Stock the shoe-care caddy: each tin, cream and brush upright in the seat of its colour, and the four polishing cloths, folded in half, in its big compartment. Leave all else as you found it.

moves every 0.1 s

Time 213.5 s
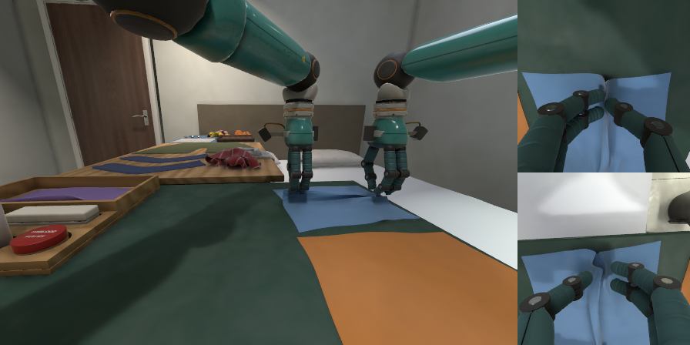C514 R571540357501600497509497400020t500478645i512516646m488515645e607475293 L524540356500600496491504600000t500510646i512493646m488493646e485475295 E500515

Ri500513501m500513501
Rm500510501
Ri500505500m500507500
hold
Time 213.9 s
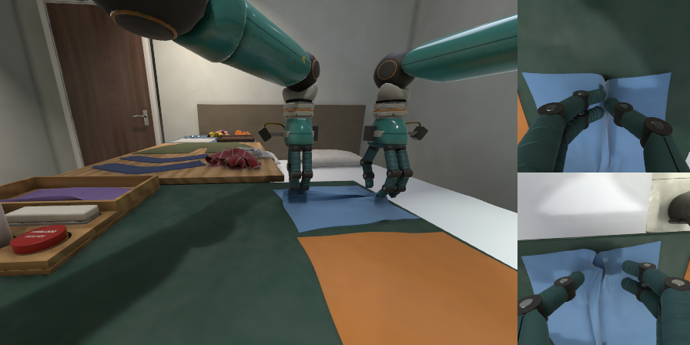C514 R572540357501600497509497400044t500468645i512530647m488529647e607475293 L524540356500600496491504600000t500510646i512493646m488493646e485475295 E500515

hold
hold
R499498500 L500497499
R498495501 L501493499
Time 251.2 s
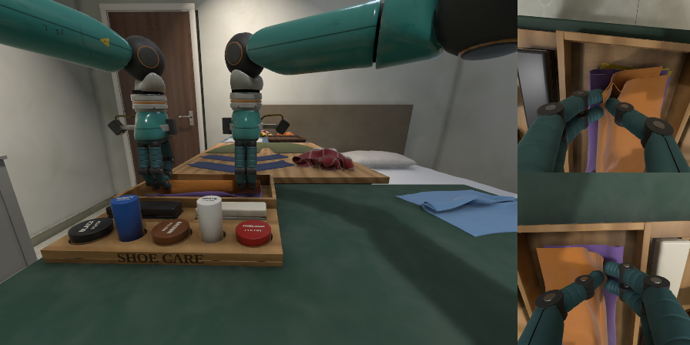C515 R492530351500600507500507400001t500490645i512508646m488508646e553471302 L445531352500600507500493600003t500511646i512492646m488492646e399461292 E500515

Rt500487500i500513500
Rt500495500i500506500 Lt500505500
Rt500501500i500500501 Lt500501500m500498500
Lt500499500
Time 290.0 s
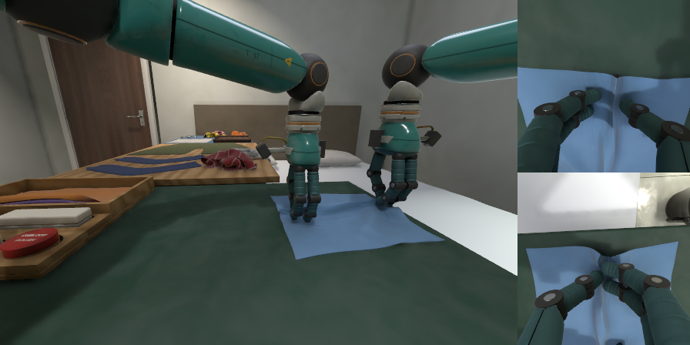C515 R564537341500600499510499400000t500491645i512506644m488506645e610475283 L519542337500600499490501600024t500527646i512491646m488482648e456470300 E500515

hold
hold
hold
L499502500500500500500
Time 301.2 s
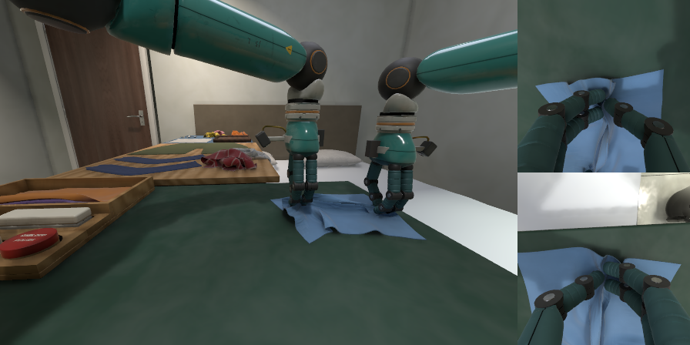C515 R563542340500600498510498400000t500492645i512507646m488508646e610476283 L519537340500600500490500600000t500509645i512494646m488494645e457467300 E500515

R500492500501500500500 L500497500
R500488500 L500495500
R500487500 L500494499
R500486500501500500500 L500492499
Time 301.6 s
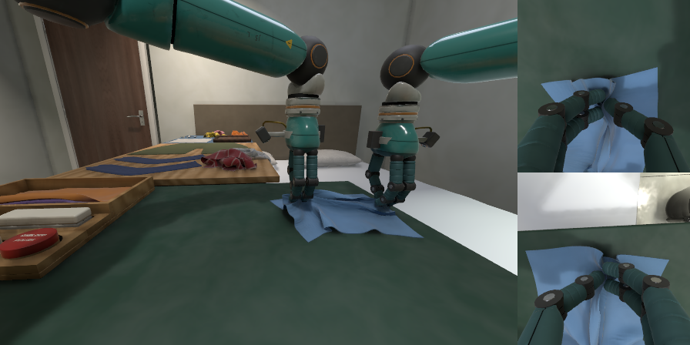C515 R563537340500600499510499400000t500492645i512507646m488507645e610474283 L519535340500600500490500600000t500509645i512494646m488494645e457466300 E500515

R500485500 L500490499
R500484500 L500487500
R500483500 L500485500
R500481501 L500483500
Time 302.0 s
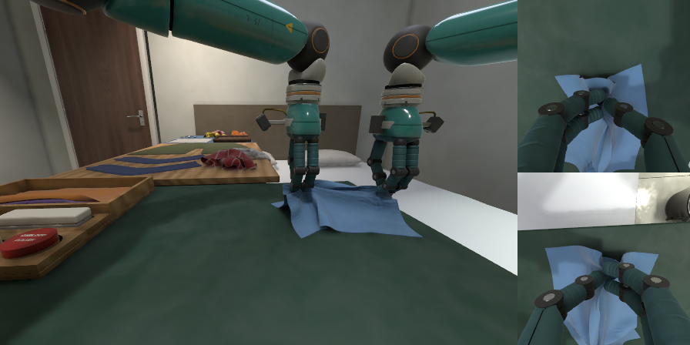C515 R563530340500600500510500400000t500492645i512507646m488507645e611471283 L519529340500600500490500600000t500509645i512494646m488494645e457463300 E500515

R500480501 L500482499
R500481500 L500483499
R500483500 L500484499
R500486501 L500487499
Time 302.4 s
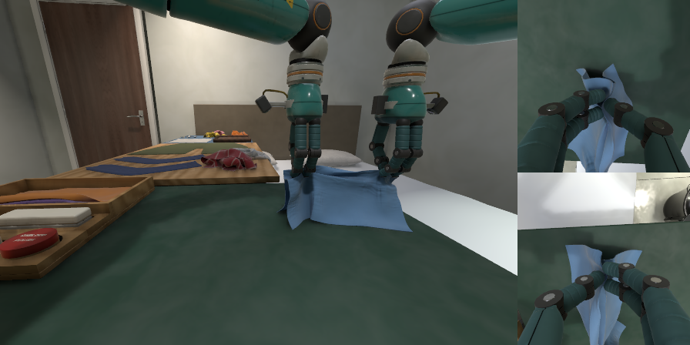C515 R563522341500600500510500400000t500492645i512507646m488507645e611468283 L519522339500600500490500599000t500509645i512494646m488494645e456459299 E500515

R500489500 L500490499
R500494500
L500498500
hold
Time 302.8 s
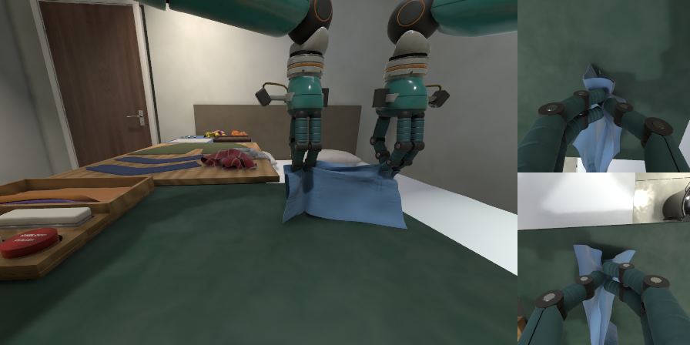C515 R563520341500600500510500400000t500492645i512507646m488507645e610466283 L519520339500600500490500599000t500509645i512494646m488494645e456458299 E500515

hold
R500500500
hold
hold
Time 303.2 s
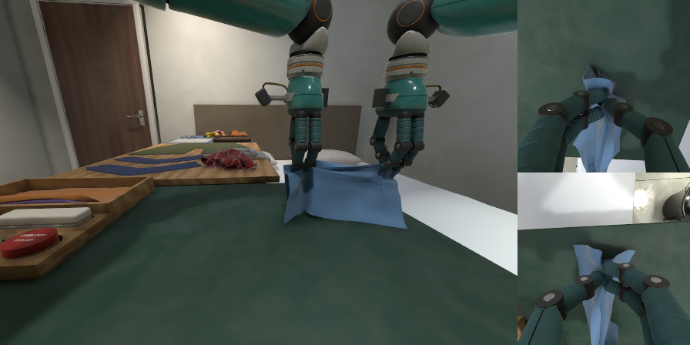C515 R563520341500600500510500400000t500492645i512507646m488507645e610467283 L519520339500600500490500599000t500509645i512494646m488494645e456458299 E500515

hold
hold
hold
R500496500 L500496500
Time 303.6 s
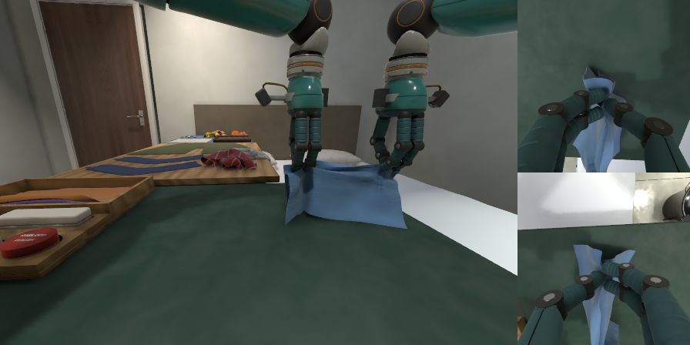C515 R563520341500600500510500400000t500492645i512507646m488507645e610467283 L519520339500600500490500599000t500509645i512494646m488494645e456458299 E500515

R500491500 L500491500
R500486500 L500485500
R500483500 L500483500
R500480501 L500481500
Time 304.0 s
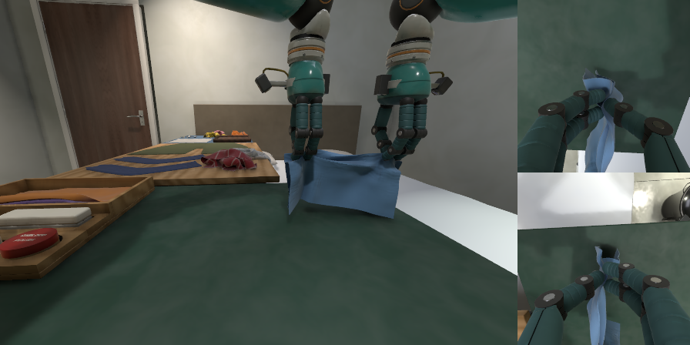C515 R563515341500600500510500400000t500492645i512507646m488507645e610464283 L519515339500600500490500599000t500509645i512494646m488494645e456455299 E500515

R500479500 L500480500
R500481500 L500480499
R500482500 L500482499
R500486500e498492501 L500486500
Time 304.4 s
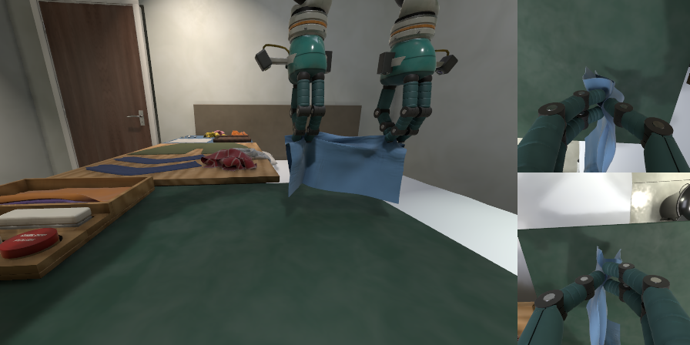C515 R563506341500600500510500400000t500492645i512507646m488507645e609461284 L519506339500600500490500599000t500509645i512494646m488494645e457451298 E500515

R500491500e499492500 L500491500
R500496500
L500498500
hold
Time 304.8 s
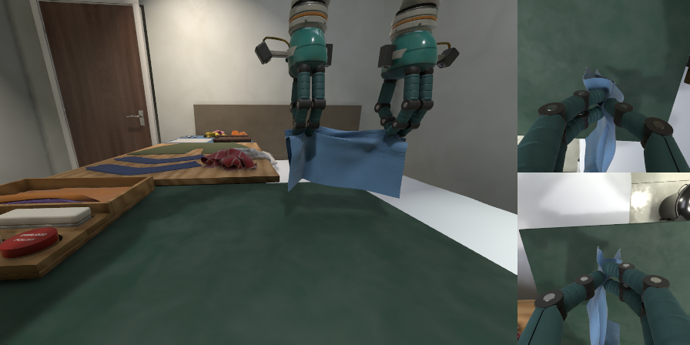C515 R563504341500600500510500400000t500492645i512507646m488507645e609459284 L519504339500600500490500599000t500509645i512494646m488494645e457450298 E500515

hold
hold
hold
hold
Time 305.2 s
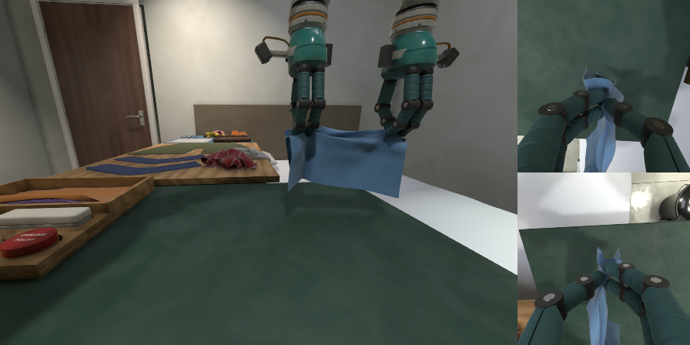C515 R563504341500600500510500400000t500492645i512507646m488507645e609459284 L519504339500600500490500599000t500509645i512494646m488494645e457450298 E500515

hold
hold
hold
hold
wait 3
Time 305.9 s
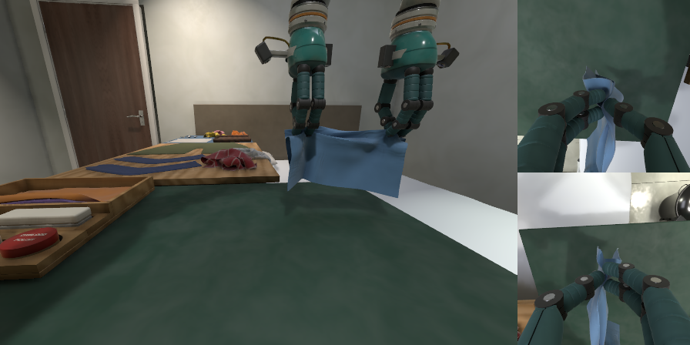C515 R563504341500600500510500400000t500492645i512507646m488507645e609459284 L519504339500600500490500599000t500509645i512494646m488494645e457450298 E500515

B500502500
B500506501
B499511503
B499516504
